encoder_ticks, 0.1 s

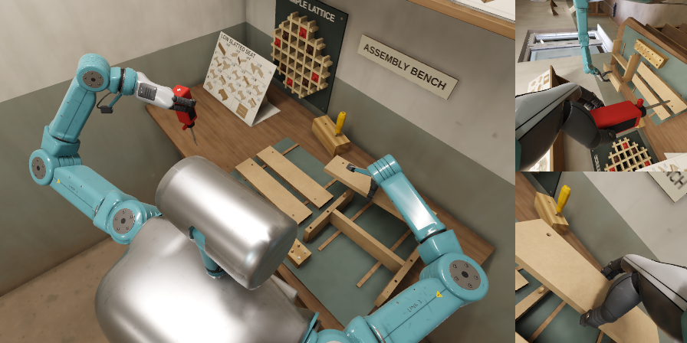R joints 95 32 -84 87 55 -77 65, 625 -169 182, 0 0 -100, 99 -14 0, 73, tips 15 2 125, 24 90 125, 6 90 125. L joints 125 95 -65 116 124 -77 -71, 373 375 452, 78 5 -62, -7 100 0, 36, tips 16 -21 124, 23 -72 126, 7 -71 125. Torso joints 312. Base. Camera -66 -183 959, 53 37 -77, 57 -82 0
3132,2415,1087,3036,2676,1166,2784,73,15,2,125,24,90,125,6,90,125,3466,3133,1308,3364,3460,1172,1245,36,16,-21,124,23,-72,126,7,-71,125,312,0,0,2048

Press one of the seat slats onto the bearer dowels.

3134,2410,1087,3032,2676,1163,2783,58,17,41,120,23,68,124,6,70,122,3466,3137,1307,3361,3463,1171,1240,20,20,-57,111,21,-52,120,6,-53,118,313,-8,-12,2009
